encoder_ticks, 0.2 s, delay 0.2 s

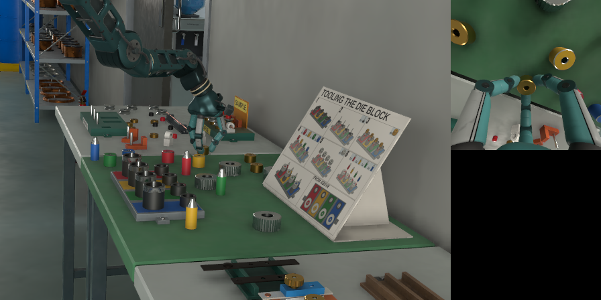R joints -39 39 48 -31 -59 -127, 539 314 837, 0 0 -100, -100 6 0, 27, tips 0 -21 152, 19 11 152, -19 11 152. Torso joints 729. Base. Camera -43 -1561 1296, 32 92 -23, 95 -31 6
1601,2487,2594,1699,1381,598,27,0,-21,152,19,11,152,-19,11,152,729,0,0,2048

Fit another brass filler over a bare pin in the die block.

1593,2339,2988,1717,1140,519,12,0,-8,147,4,3,144,-4,2,144,729,0,0,2048
